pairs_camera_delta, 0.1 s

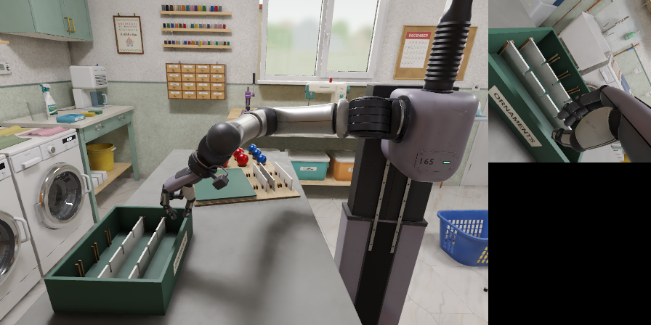R -146 114 608, -5 90 43, -100 -3 -6, 12, tips 12 27 105, 20 51 105, 5 52 106, -9 34 55. Base. Camera 1315, 2 -94 -34

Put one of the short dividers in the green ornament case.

position x=+73 y=+0 z=+19 rotation rx=+2.5 ry=-3.1 rz=-1.6 grip=-1 thumb thumb_x=+0 thumb_y=+0 thumb_z=+0 middle middle_x=+0 middle_y=+0 middle_z=+0 ring ring_x=+0 ring_y=+0 ring_z=+0 | base forward=+0 left=+0 turn_left=+0.0
